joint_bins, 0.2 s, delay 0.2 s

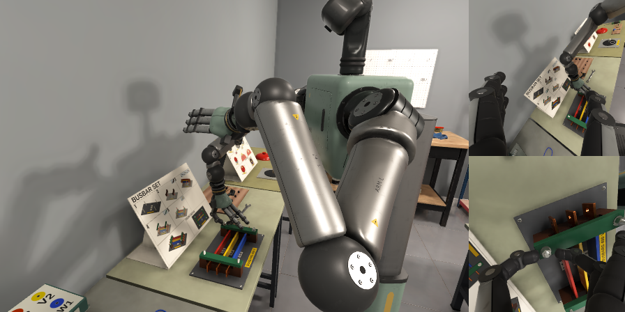R joints 60 49 -92 96 -69 -10 -12, 410 -254 901, -17 11 -98, -81 56 20, 22, tips 0 -20 128, 23 103 129, 0 20 130, -23 103 129. L joints 42 49 -11 144 -69 0 163, 434 46 1381, 37 -85 -37, -88 -21 -42, 126, tips 0 76 145, 23 -74 147, 0 -74 147, -23 -74 147. Torso joints 931. Base. Camera 395 782 1548, -2 -95 -31, -100 2 1

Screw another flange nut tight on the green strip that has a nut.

138 120 111 133 129 119 64 45 128 127 128 128 128 128 128 128 128 128 128 128 127 128 128 128 128 128 127 255 128 128 128 128 128 128 128 128 128 128 128 128 129 128 128 128
